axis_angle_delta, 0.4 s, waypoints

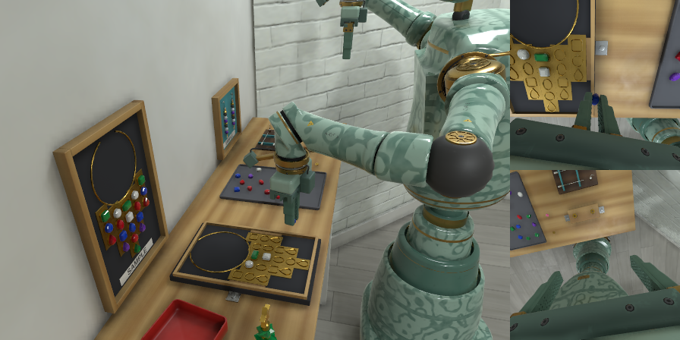R 334 -100 300, 0 0 -100, 0 -100 0, 110. L 408 413 62, -1 0 -100, -23 -97 1, 11. Base. Camera 301 1080 558, 23 -84 -49, -97 -25 -4

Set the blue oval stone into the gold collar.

right position: 0.0 0.0 0.0
left position: 1.0 7.7 -1.2; rotation: 0.05 0.00 1.00 10.9; gripper: 0.6
base: 0.0 0.0 0.0
